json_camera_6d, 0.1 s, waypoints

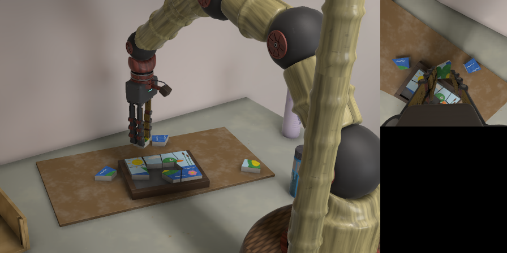R -141 24 1576, -4 88 48, 49 -40 78, 38. Camera 851, 4 -88 -47
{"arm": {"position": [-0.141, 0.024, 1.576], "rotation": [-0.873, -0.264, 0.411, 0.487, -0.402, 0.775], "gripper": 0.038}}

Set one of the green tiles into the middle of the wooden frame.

{"arm": {"position": [-0.125, 0.033, 1.559], "rotation": [-0.568, -0.410, 0.714, 0.822, -0.244, 0.514], "gripper": 0.032}}
